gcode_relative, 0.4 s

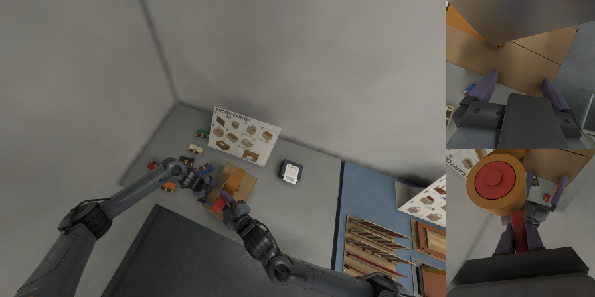R 340 3 382, 72 51 -47, -69 41 -60, 26. L 388 52 210, -12 -44 -89, -96 27 0, 94. Base. Head 0 63. Camera 223 0 1034, 45 0 -89, 0 -100 0

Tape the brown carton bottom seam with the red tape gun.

T1 G91 G1 X-73.6 Y42.7 Z-12.3 A-3.0 B-5.5 C0.2 S10.4
T2 G91 G1 X0.0 Y0.0 Z0.0 A0.0 B0.0 C0.0 S93.9
